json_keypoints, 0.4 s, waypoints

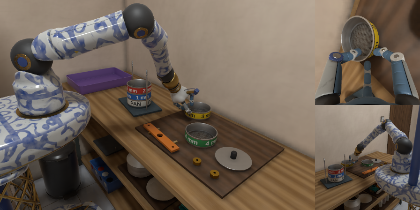R 663 -173 72, 59 -13 -80, -79 14 -60, 34, tips 0 -25 146, 21 13 146, -21 12 146. Base. Camera -156 -725 553, 66 61 -43, 69 -72 3
{"arm": {"points": [592.9, -157.5, 168.4, 684.4, -176.8, 88.5, 642.2, -169.1, 56.4], "thumb": [0.0, -25.1, 146.4], "index": [21.2, 12.7, 146.5], "middle": [-21.3, 12.2, 146.4]}, "base": [0.0, 0.0, 0.000]}

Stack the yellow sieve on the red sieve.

{"arm": {"points": [592.6, -157.3, 143.8, 684.1, -176.7, 64.1, 642.0, -169.1, 31.8], "thumb": [0.0, -25.0, 146.1], "index": [21.2, 12.8, 146.4], "middle": [-21.4, 12.4, 146.2]}, "base": [0.0, -0.2, 0.000]}
